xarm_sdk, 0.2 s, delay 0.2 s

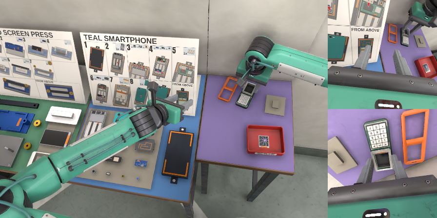R 689 -68 33, 0 -1 -100, 57 82 -1, 40. L 602 193 149, 60 -58 -56, -57 -80 22, 50. Base. Camera 150 190 937, 48 7 -88, -8 -99 -12
right.set_servo_cartesian([689.3, -68.3, 33.5, -179.6, 0.1, 145.3])
right.set_gripper_position(306)
left.set_servo_cartesian([601.9, 192.7, 149.1, 159.0, -53.1, -18.3])
left.set_gripper_position(384)
base.move(0.0, 0.0, 0.0)

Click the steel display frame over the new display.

right.set_servo_cartesian([692.2, -69.9, 32.5, -179.5, 0.1, 145.3])
right.set_gripper_position(231)
left.set_servo_cartesian([601.8, 192.9, 149.1, 159.0, -53.1, -18.3])
